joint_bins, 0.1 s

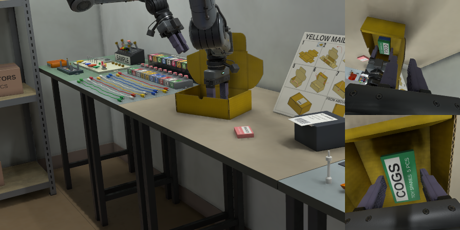R joints 15 -5 -31 66 -24 -80 -40, 434 1 860, 0 0 -100, -100 -8 0, 68. L joints 33 40 -32 81 -81 -10 19, 497 217 1030, 5 -55 -83, 100 8 0, 23. Torso joints 631. Base. Camera -969 -1135 1327, 69 67 -27, 68 -73 -7

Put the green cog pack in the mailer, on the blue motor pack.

128 128 128 129 128 127 128 184 128 128 128 128 128 128 128 62 128 128 128 128
